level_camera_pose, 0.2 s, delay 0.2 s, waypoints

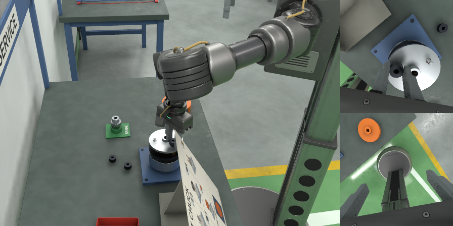R 235 547 1346, 0 100 0, 29 0 96, 110. L 38 814 914, 0 100 0, -72 0 69, 25. Base. Camera 957, 2 61 79, 100 -3 0
R559637587500600500529500596110 L510704478500600500428500569025 B500500500

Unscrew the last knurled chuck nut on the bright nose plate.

L509704479500600500482500598033
